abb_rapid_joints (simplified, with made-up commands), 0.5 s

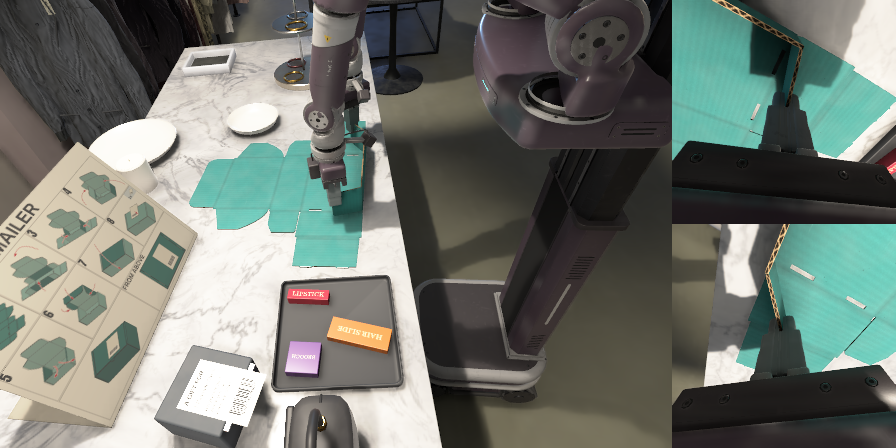R joints -4 45 37 87 1 12 55, 424 -164 60, 0 0 -100, 79 62 0, 2. L joints -10 56 18 93 -1 13 27, 444 121 59, 0 0 -100, -28 96 0, 2. Torso joints 936. Base. Camera 325 761 663, 13 -68 -73, -99 -10 -8
T_ROB_R: MoveAbsJ [-3.8,44.6,36.7,86.8,1.2,12.1,54.6], v10, fine, tool0;
T_ROB_R: g_MoveTo 1.9;
T_ROB_L: MoveAbsJ [-10.1,55.6,18.3,93.2,-0.8,12.7,27.4], v10, fine, tool0;
T_ROB_L: g_MoveTo 2.2;
Set_torso [935.9];
Set_base [0.0,0.0,0.0];

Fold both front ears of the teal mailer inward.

T_ROB_R: MoveAbsJ [-7.0,47.0,34.8,83.2,-0.7,15.1,35.4], v60, fine, tool0;
T_ROB_R: g_MoveTo 0.0;
T_ROB_L: MoveAbsJ [-13.9,56.3,17.9,91.5,-1.2,13.9,7.2], v60, fine, tool0;
T_ROB_L: g_MoveTo 0.0;
